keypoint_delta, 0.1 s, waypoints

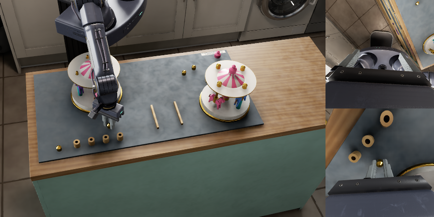R -141 1244 956, 0 100 -1, -90 0 44, 18. L 70 853 1594, 0 100 0, -43 0 -90, 110. Base. Camera 1276, 4 76 64, 100 -6 0

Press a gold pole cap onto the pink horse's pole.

R499456499486500510517500495 L500500501500500499500500499 B500500501
